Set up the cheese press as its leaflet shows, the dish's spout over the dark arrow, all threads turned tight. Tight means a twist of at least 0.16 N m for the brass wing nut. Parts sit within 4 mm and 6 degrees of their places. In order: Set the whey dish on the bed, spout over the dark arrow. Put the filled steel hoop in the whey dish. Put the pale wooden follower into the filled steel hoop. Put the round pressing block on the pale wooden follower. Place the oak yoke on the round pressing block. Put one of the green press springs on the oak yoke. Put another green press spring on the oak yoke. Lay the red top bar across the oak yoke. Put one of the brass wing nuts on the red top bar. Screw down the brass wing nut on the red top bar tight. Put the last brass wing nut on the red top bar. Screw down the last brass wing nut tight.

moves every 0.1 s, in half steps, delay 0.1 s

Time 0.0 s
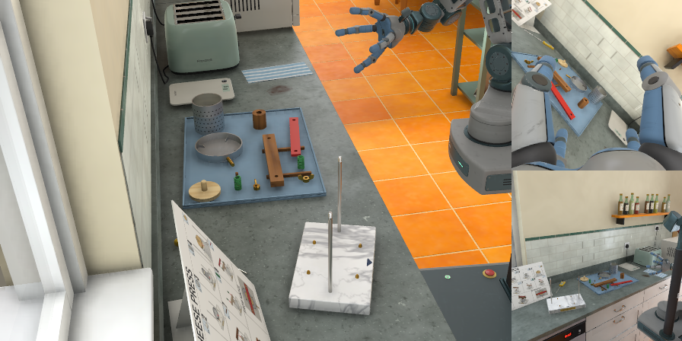C533 R566693726410507458458505591160t500407658i593500658m500593658r407500658e662647731

hold
R499500498
R493504498503498498500
R485510494507494492500
R477514492512490489500
R468520491517488483500
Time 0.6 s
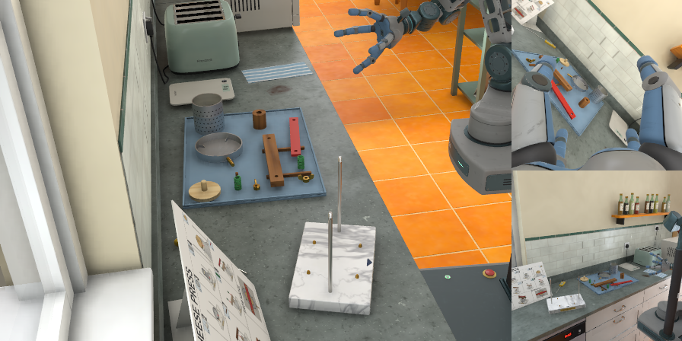C533 R565694725411510456456504590160t500407658i593500658m500593658r407500658e661647731

R460522490521488477500
R452524493525488474500e463484483
R444522499529490471500e456484478
R436516508532494469500e454486472
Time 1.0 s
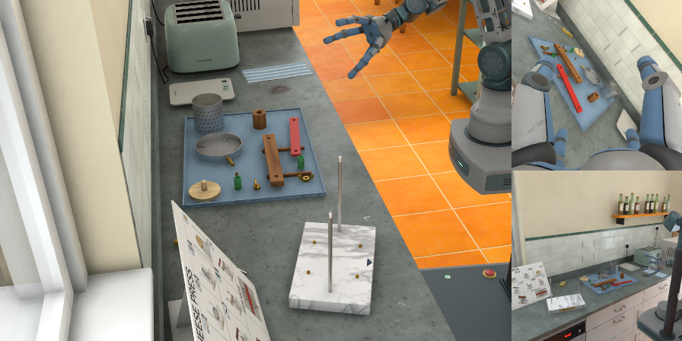C533 R556700723419533451447497585160t500407658i593500658m500593658r407500658e652644728

R432502513533502468500e458486467
R429486518533508468500e457486459
R428466521533516471500e458488454
R429446518531524475500e462490446
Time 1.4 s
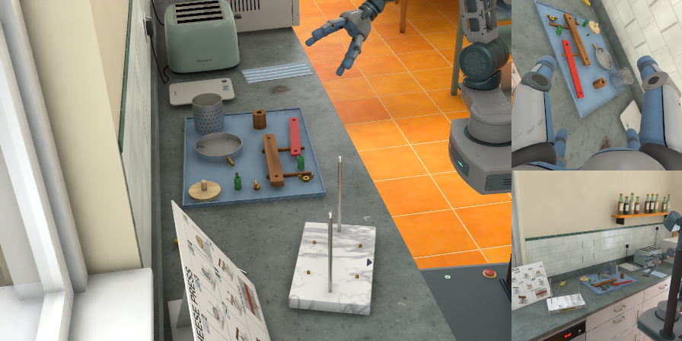C533 R542700727430561463447490584160t500407658i593500658m500593658r407500658e643642720

R437422509527532480500e466490441
R446404498521538485500e471492437
R459392485514542489500e475496436
R474384472506544495500e481500434
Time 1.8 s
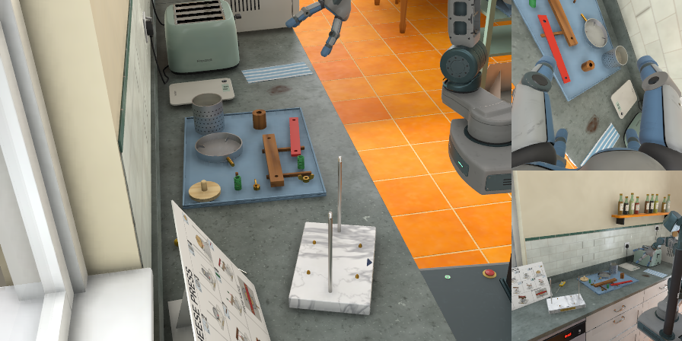C533 R529684729434575491466481592160t500407658i593500658m500593658r407500658e636640708

R492384466500548500500e487502435
R509392476492552503500e490502436
R524410495489554506500
R531430512485554506500
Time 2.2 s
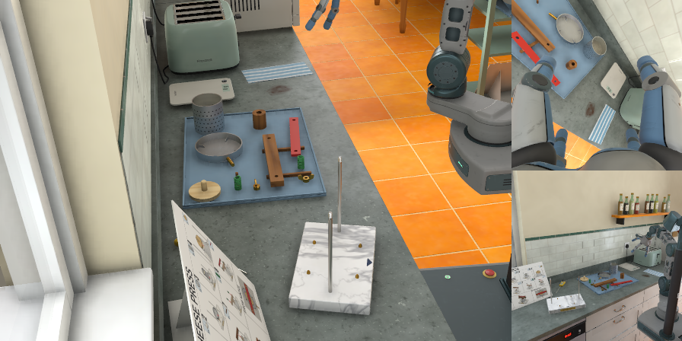C533 R528663724435575510495483598160t500407658i593500658m500593658r407500658e634641699

R535446514485550506500
R534456512485544506500
R531466505486536505500
R530476503489528506500
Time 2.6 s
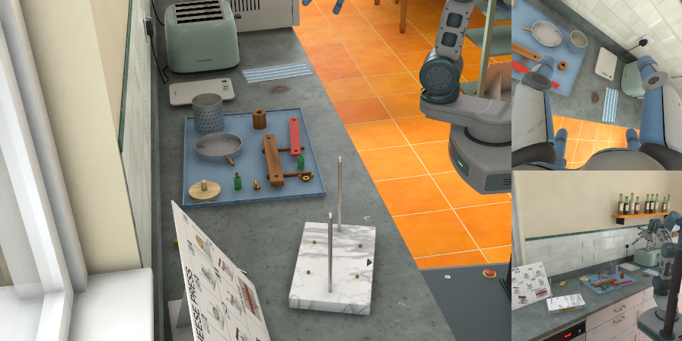C533 R536649726438575525534497594160t500407658i593500658m500593658r407500658e632641687

R523484501491520504500
R514490499494514502500
R506494501
hold
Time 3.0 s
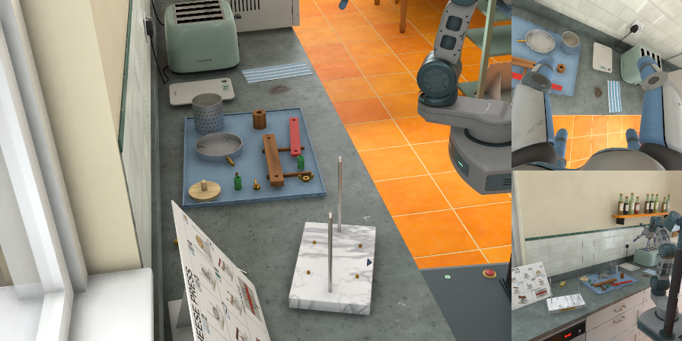C533 R540646726440574528546503589160t500407658i593500658m500593658r407500658e631641683

R501500502
hold
hold
R500522500
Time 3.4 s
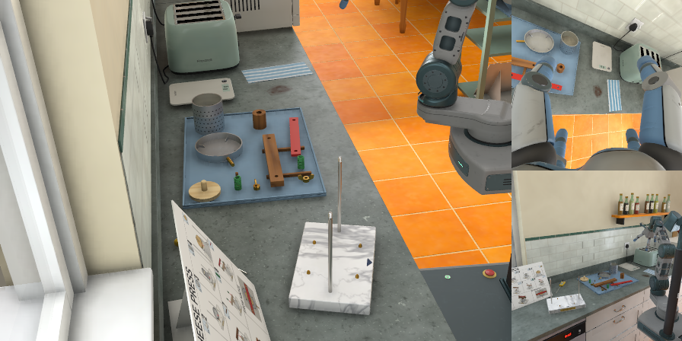C533 R540646726440575529546503589160t500407658i593500658m500593658r407500658e631641683

R500548500
R500572500
R500588500
R500592500
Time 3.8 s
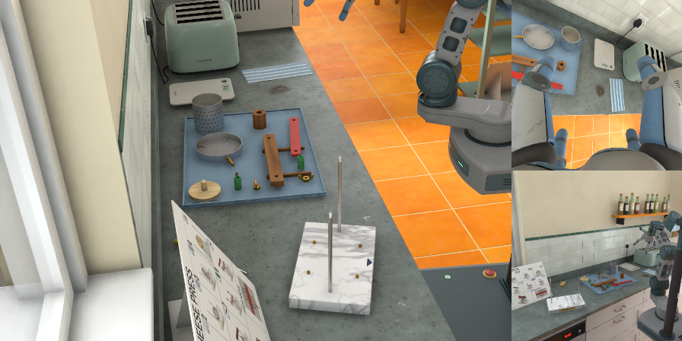C533 R540660726440574529546503589160t500407658i593500658m500593658r407500658e638643681

R502584499
R500564497
R500542497
R500520500
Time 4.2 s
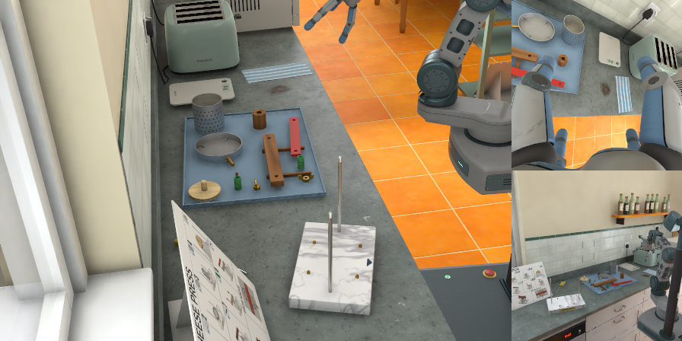C533 R540673726440574529546503589160t500407658i593500658m500593658r407500658e643645680

hold
hold
hold
B498500504
B491500514
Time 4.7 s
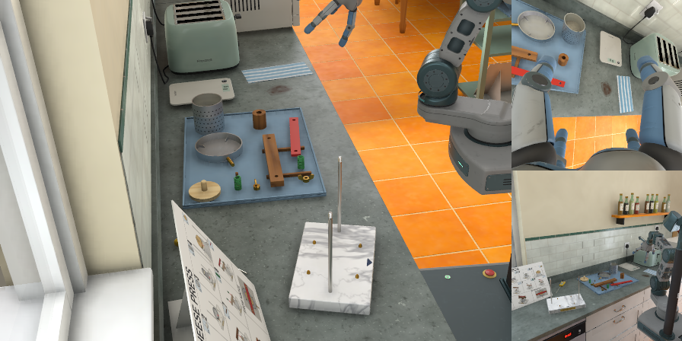C533 R540675726440575529546503589160t500407658i593500658m500593658r407500658e643645680

B482500529
R505498496 B473499544
B466498556
R500498497 B460498564
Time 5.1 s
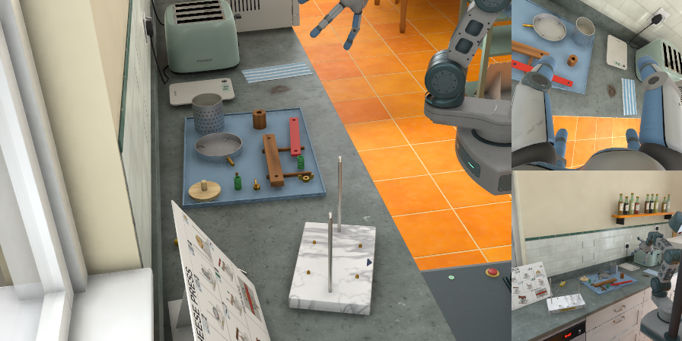C533 R544675713437575522537503593160t500407658i593500658m500593658r407500658e654645677

B456497568
B455497571
B456497569
B459497563
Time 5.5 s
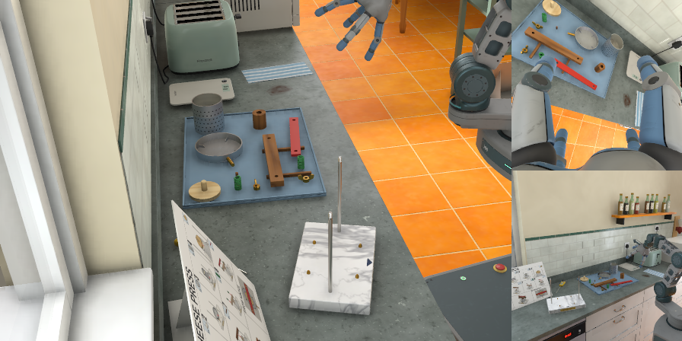C533 R557675687434575509516503599160t500407658i593500658m500593658r407500658e672645676

B464498556
B471498545
B479499531
R497502502 B489499517
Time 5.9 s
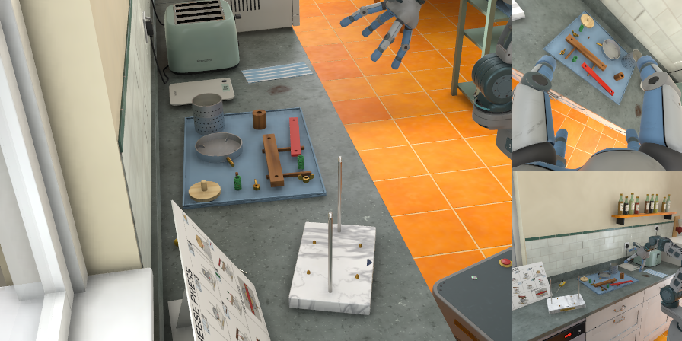C533 R571675670433574498500503600160t500407658i593500658m500593658r407500658e684645677

B499499508
B509500514
B519500530
B528501548
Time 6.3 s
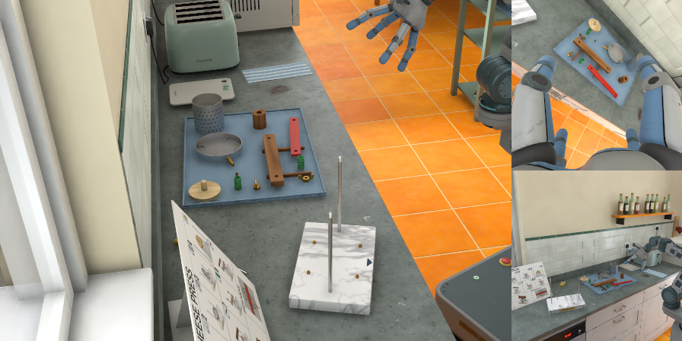C533 R571675665433574495496503600160t500407658i593500658m500593658r407500658e682645674

R498502494500500500500 B535502561
B540502569
B542503570
B542503570
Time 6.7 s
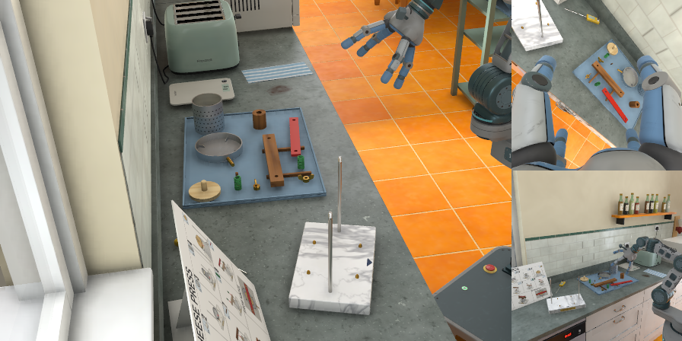C533 R563675630435574483478503598160t500407658i593500658m500593658r407500658e671645658

B539502564
B533502553
B525501542
B516501526
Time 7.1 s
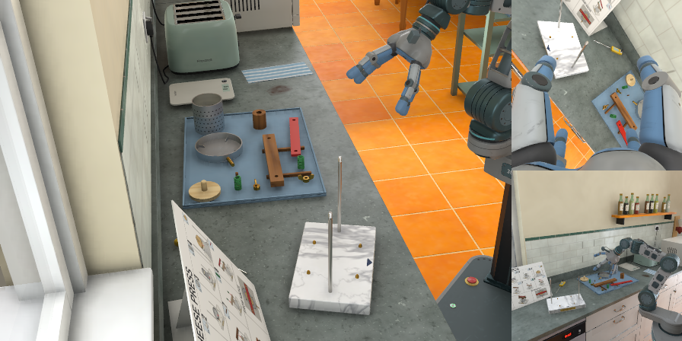C533 R563675593440575472461503592160t500407658i593500658m500593658r407500658e664645643

R501498504 B507501508
R499498506 B505500493
R499498506 B509500481
B516500470
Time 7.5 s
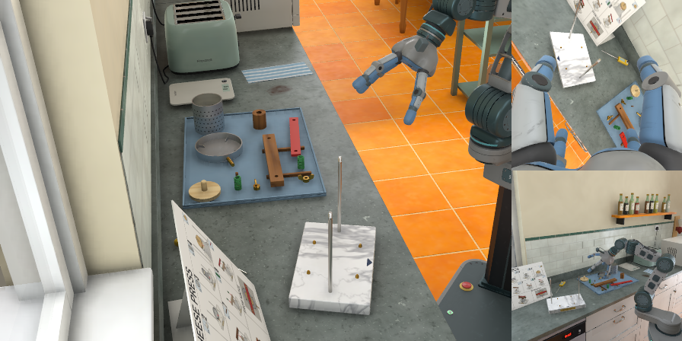C533 R562674589440574471459503591160t500407658i593500658m500593658r407500658e661645640

R496502498 B523500460
B529499449
R498502501 B533499441
R498502501 B537498435
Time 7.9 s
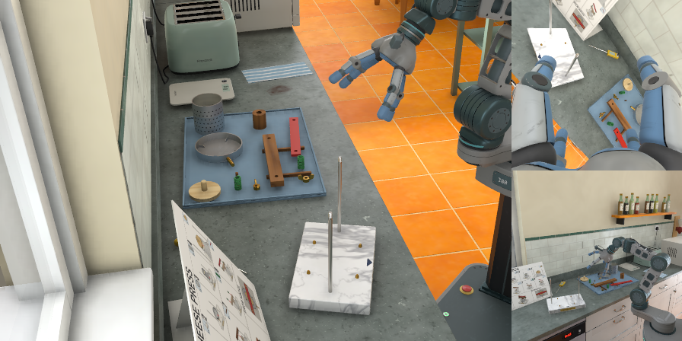C533 R546675597437574479472503596160t500407658i593500658m500593658r407500658e651645635

B541498430
R498500501 B543497425
B544497422
R500500503500502500500 B545497422
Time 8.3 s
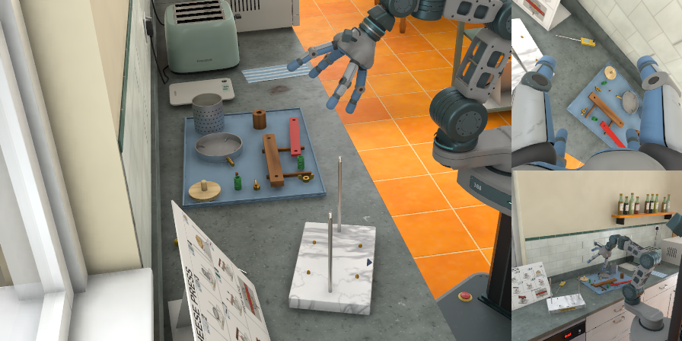C533 R524675616434574493493503600160t500407658i593500658m500593658r407500658e634645630

B545497424
B543497426
B540497430
B537497437
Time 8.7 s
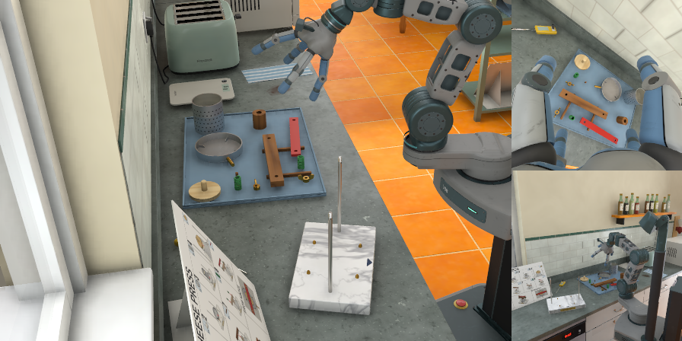C533 R506675641434574509517503599160t500407658i593500658m500593658r407500658e616645628

B533498445
B528498455
R502498499 B522499464
B515499474
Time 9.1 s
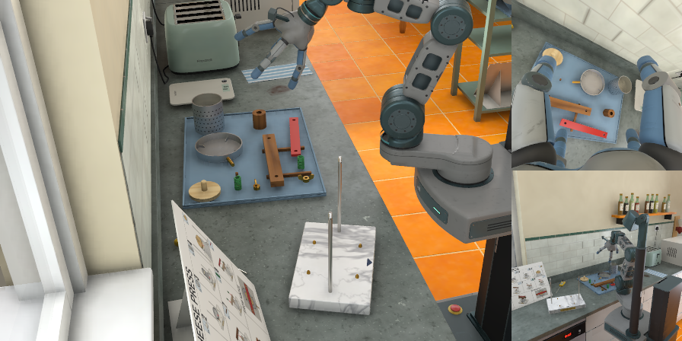C533 R497675660436574520533503594160t500407658i593500658m500593658r407500658e605645630

B509499485
R502498496500498500500
R500500497
hold
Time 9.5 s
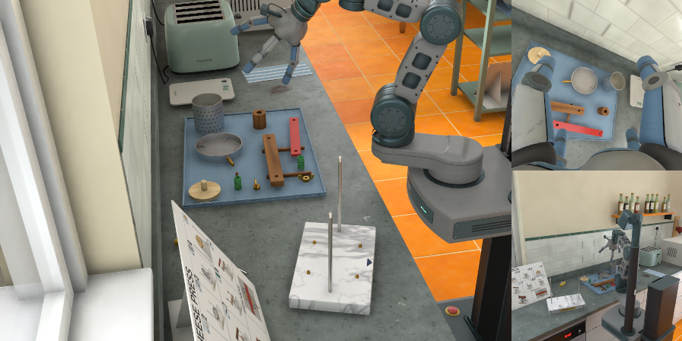C533 R495675664437575521536503593160t500407658i593500658m500593658r407500658e602645630

hold
hold
hold
R479512505508490494500t500502500i498500500m500498500r502500500 B500500500
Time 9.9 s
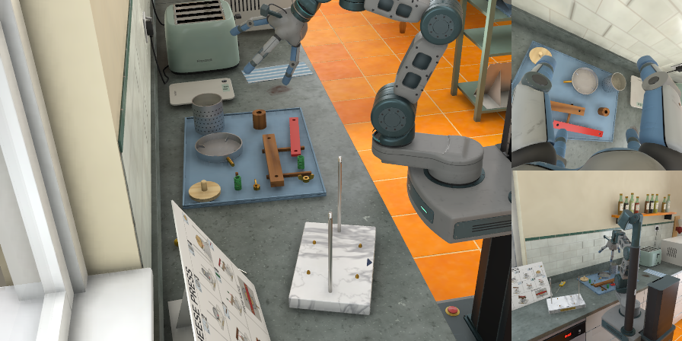C533 R495675664437575521535503593160t500407658i593500658m500593658r407500658e602645630

R456528511516476488500t500503501i495500502m500495502r505500502
R436556515528464487500t500512504i481500506m500481506r519500506
R429576515538454491500t500504501i494500502m500494502r506500502
R433590510545448494500t500511503i483500504m500483504r517500504
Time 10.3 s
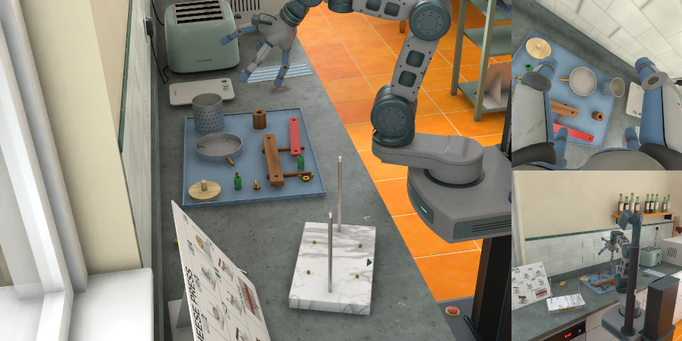C533 R485683667439576521516487598151t500414660i583500661m500583661r416500661e592642633

R436596508548446494500t500495497i508500496m500508496r492500496
R439598508546446486500t500502500i498500500m500498500r502500500
R442594508541446475500t500493497i512500496m500512496r488500496
R445584506527450460500i507500497m500507497r493500497
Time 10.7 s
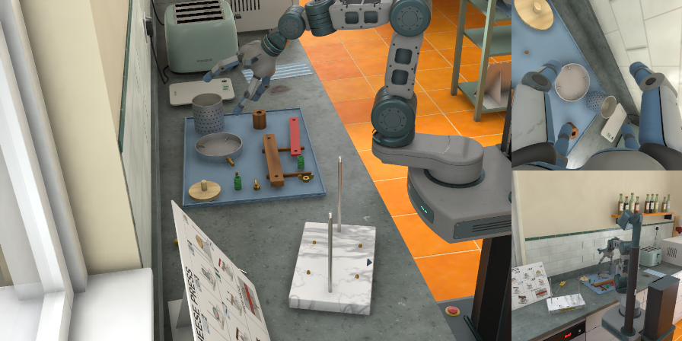C533 R473701668437574521482459589149t500414659i583500660m500583660r417500660e583640635

R452572506512458446500
R459558505499466438500
R466550505491474437500
R475546506487480442500
